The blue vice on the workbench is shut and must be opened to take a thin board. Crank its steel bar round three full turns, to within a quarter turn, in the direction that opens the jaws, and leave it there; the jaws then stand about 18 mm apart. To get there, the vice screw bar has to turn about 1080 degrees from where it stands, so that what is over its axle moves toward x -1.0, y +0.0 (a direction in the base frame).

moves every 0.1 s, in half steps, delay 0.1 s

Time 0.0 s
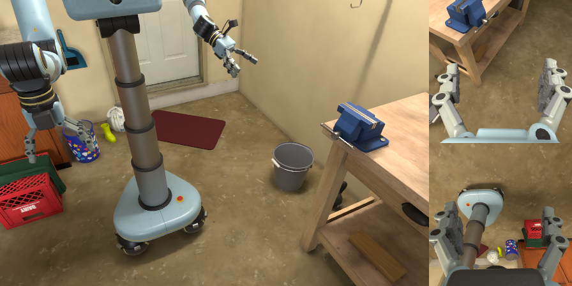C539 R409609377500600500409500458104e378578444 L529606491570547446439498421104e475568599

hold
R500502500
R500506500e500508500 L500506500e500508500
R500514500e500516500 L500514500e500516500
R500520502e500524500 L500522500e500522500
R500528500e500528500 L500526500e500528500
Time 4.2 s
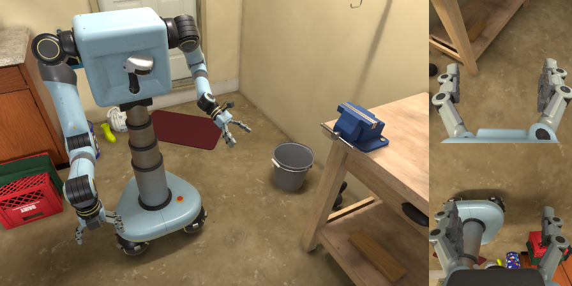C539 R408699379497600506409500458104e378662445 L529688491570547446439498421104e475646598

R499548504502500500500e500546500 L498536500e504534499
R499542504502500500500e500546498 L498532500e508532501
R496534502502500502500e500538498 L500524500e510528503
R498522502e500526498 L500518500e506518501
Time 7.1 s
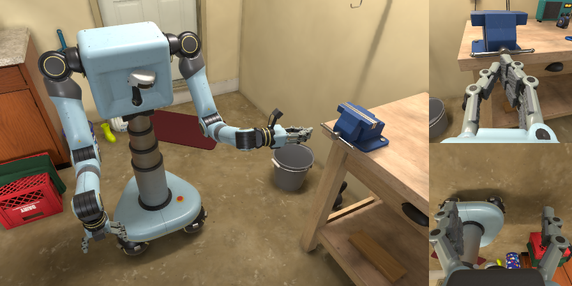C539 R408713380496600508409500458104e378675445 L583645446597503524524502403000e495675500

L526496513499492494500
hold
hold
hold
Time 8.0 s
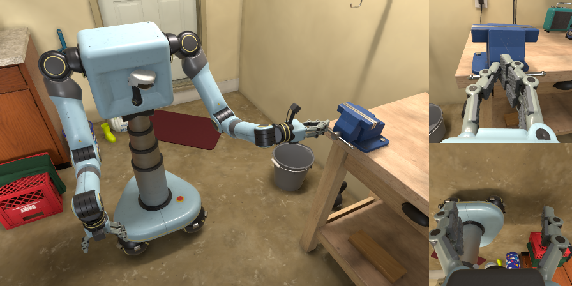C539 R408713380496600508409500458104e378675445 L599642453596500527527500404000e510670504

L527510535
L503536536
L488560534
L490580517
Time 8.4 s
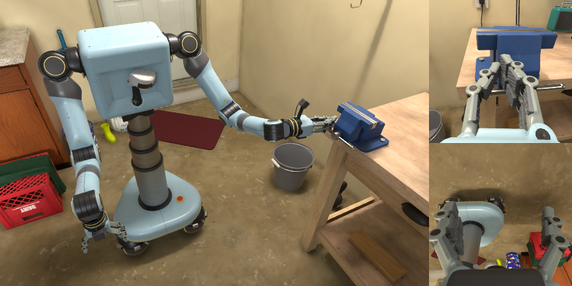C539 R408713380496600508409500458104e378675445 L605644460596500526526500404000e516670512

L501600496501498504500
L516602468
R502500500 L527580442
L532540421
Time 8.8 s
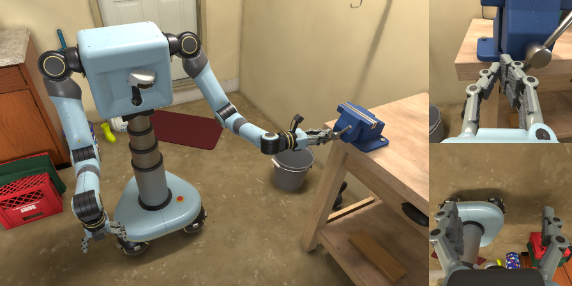C539 R408713380496600508409500458104e378675445 L605661460596500527527499404000e512673513

L537510413
L539476412
L534444419
R500500498 L519412447
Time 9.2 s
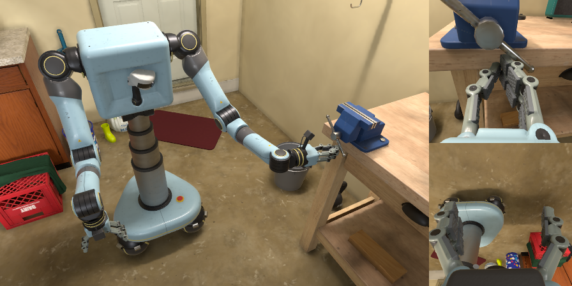C539 R408713380496600508409500458104e378676445 L612665445596500528528500404000e513664494

L506398481
L492400517
L480412545
L469436569
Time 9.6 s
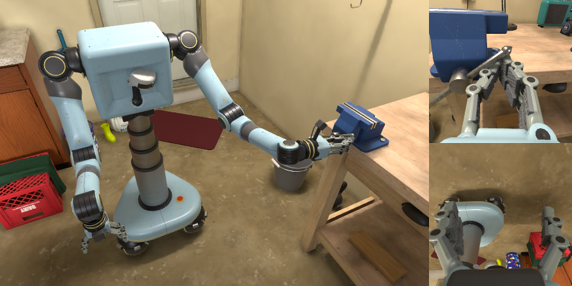C539 R408713380496600508409500458104e378675445 L614647439596501527527500404000e516658489

L463458585
L462500596
L467536589
L475568570
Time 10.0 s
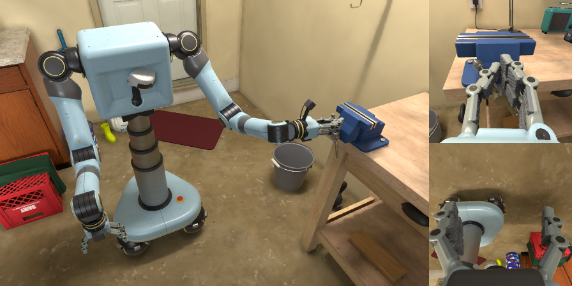C539 R408713380496600508409500458104e378675445 L606640453597501526526499403000e516667504

L484590544
L495602507
L509604477
L523588447
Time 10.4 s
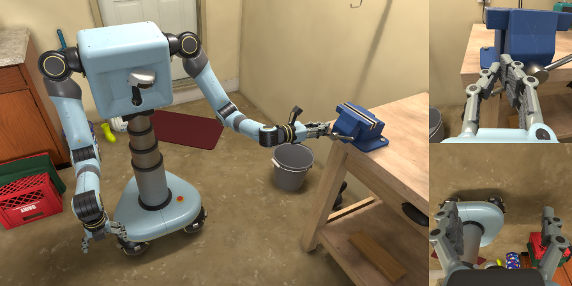C539 R408713380496600508409500458104e378675445 L603654462597499526526499403000e513673516

L533560427
L537522413
L539492410
L536456419
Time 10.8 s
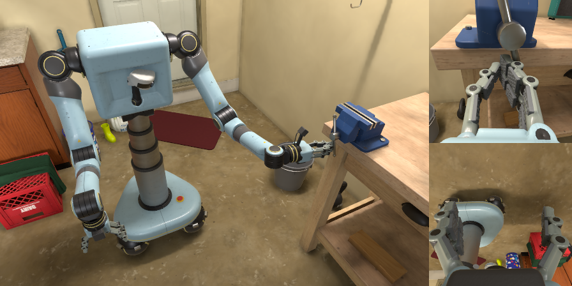C539 R407713380496600508409500458104e378675445 L608666450596499528528499404000e511668500

L525426440
L509404475
L497400506
L481410539
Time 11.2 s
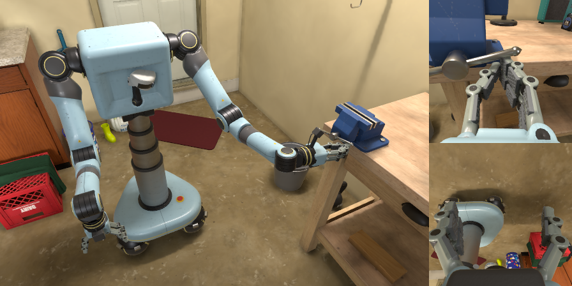C539 R408713380496600508409500458104e378675445 L613654437596501527527500404000e514658487

L470430562
L462456584
L462488596
L465530591
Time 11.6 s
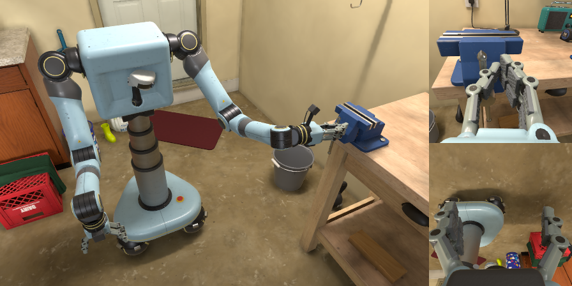C539 R408713380496600508409500458104e378675445 L608639446597501526526500403000e515664497

L472560576
L480588549
L490602519
L506604485
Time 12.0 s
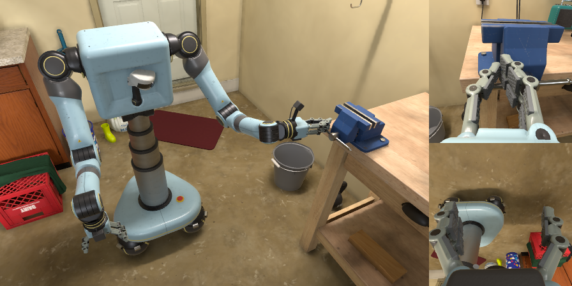C539 R408713380496600508409500458104e378675445 L602648461597500526526499403000e513672514

L521598457
L532568433
L536536419
L537498413
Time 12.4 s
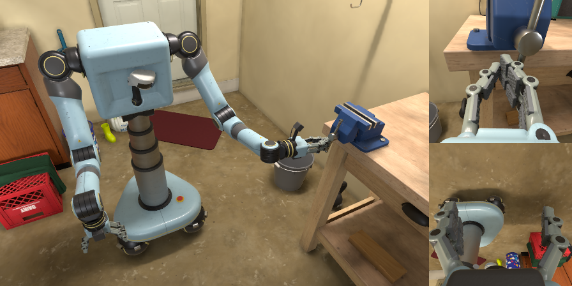C539 R408713380496600508409500458104e378675445 L605665454596499527527500404000e510672506

L539470410
L529432432
L513410462
L498404500
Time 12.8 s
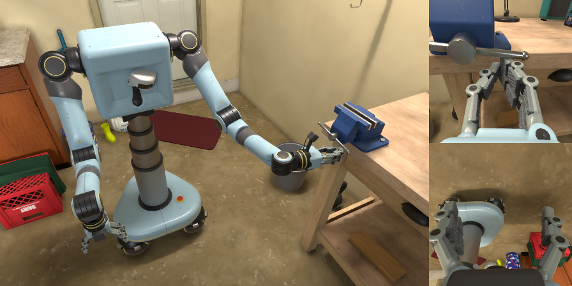C539 R408713379496600508409500458104e378675445 L612659438596500528528500404000e513660488

L486408530
L473428556
R498498502 L466444577
L462480594
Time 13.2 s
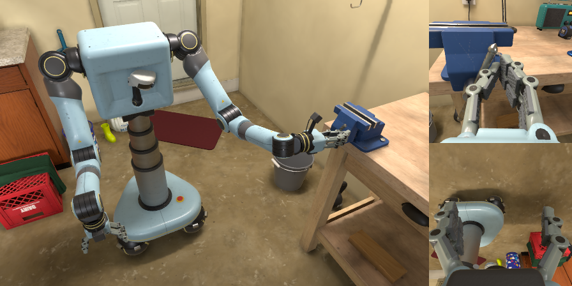C539 R408713380496600508409500458104e378675445 L609642441597501526526500403000e514661492

L464514593
L474538576
L483544553
L489536524
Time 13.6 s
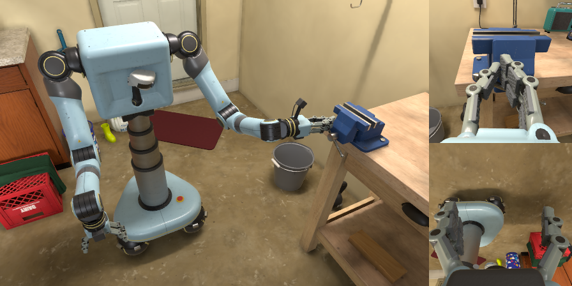C539 R408713380496600508409500458104e378675445 L602642457597501526526499403000e514670509

hold
R500498500 L498506500
L500502502
L496502501
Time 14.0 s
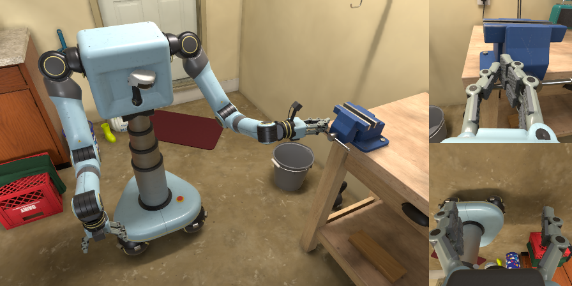C539 R408713380496600508409500458104e378675445 L600646460596500527527500404000e513672513

R500500500 L481502492500498500500
L461500481500498500540
L445494467500498500540
L438486460500500500540
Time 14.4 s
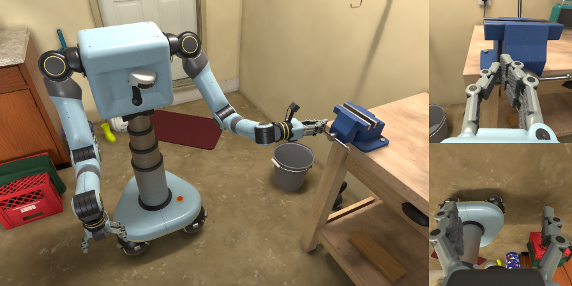C539 R408713380496600508409500458104e378675445 L597646459596500527527500404001e510673510

L438480454500500500540
L442476453500500500540
L450476454500500500540
L458476459500500498540
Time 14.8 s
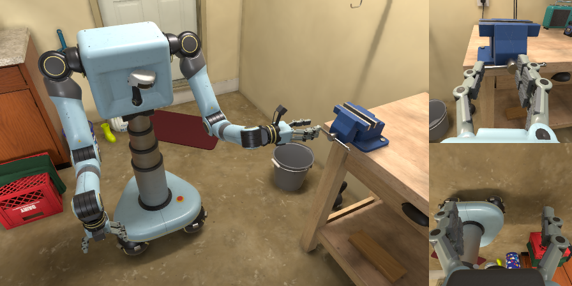C539 R408713380496600508409500458104e378675445 L584643449596501528528500404054e498674499

L467480466500500498536
L477484475
L488490487
hold
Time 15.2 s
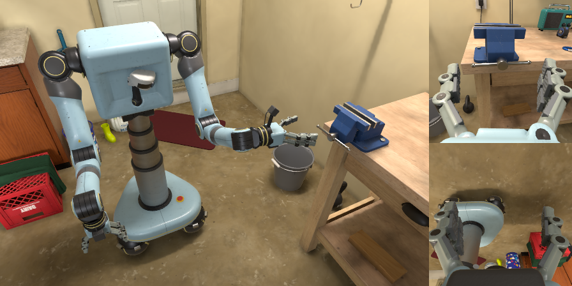C539 R408713380496600508409500458104e378675445 L576639442596500528528500404104e491672491

hold
hold
hold
hold
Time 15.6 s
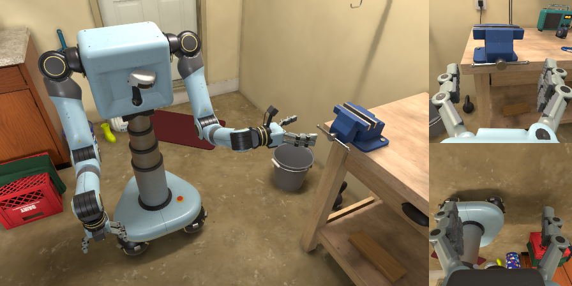C539 R408713380496600508409500458104e378675445 L576638441596500527527500404104e491672491

hold
hold
hold
hold
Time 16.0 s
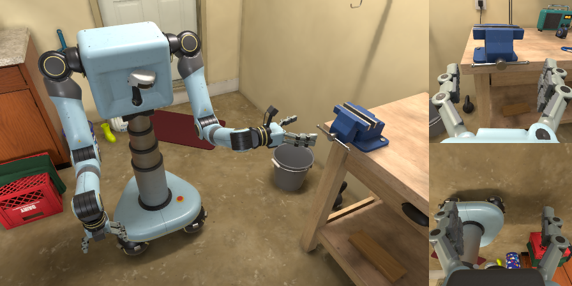C539 R408713380496600508409500458104e378675445 L576638441596500527527500404104e491672491

done
